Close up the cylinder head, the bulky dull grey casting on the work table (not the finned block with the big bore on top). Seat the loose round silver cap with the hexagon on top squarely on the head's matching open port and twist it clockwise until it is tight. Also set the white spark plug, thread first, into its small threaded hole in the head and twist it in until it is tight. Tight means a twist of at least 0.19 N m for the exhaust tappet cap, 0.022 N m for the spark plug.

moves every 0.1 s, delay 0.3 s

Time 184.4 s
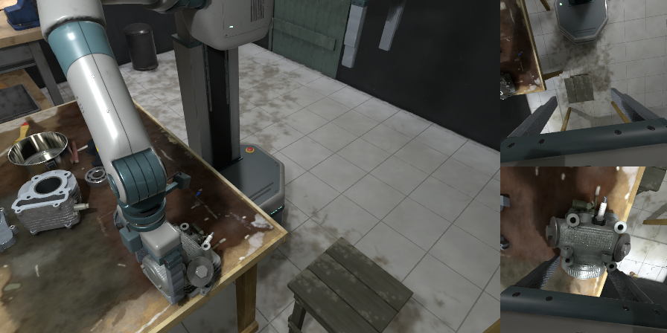C542 R453653333495600495571499429128e426528393 L562574420500600500576500565128e597519497

R500494501
R501487502
R501475503
R501465504
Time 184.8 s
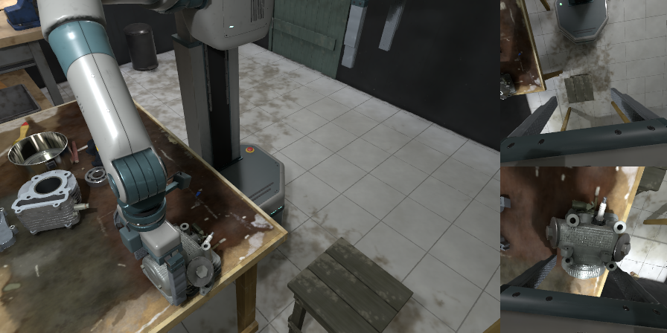C542 R453652333495600495571500429128e426528393 L562574420500600500576500565128e597519497

R502456504
R502450505
R502449509
R501451515e493470514
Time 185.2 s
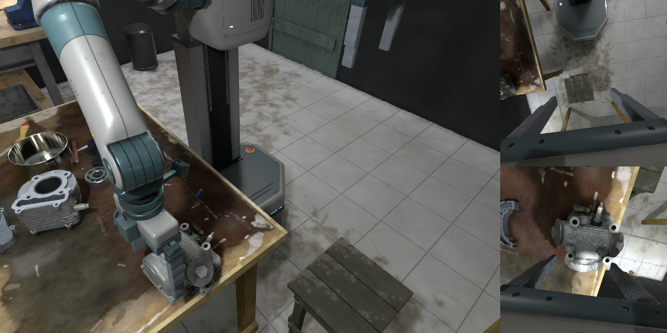C542 R453642333495600495571499429128e423522396 L562574420500600500576500565128e597519497

R500457524e492468517
R499463532
R498470537
R497476536
